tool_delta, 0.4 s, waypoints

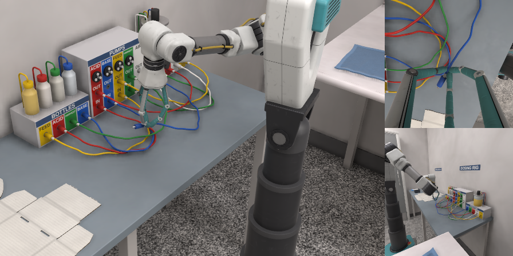R -103 911 1394, -8 99 6, 56 9 -82, 3, tips 0 -12 199, 5 3 200, -4 4 198. Base. Camera 1795, 2 55 83, 100 -3 0

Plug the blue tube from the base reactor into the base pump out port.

R511443496506498541497t500506498i491494496m500497500 B500500500
